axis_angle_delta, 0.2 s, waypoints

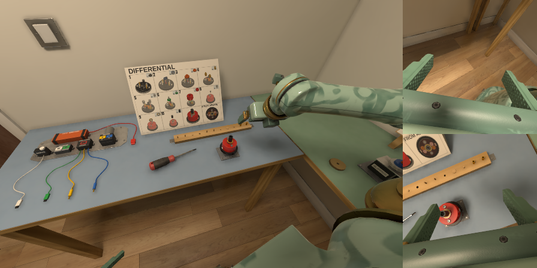R 444 -394 978, 54 -20 -81, -36 -93 -1, 100. L 290 134 698, 45 -73 -52, -82 -57 9, 110. Base. Camera 160 -37 1323, 63 -32 -71, -45 -89 0

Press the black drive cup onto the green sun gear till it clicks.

done
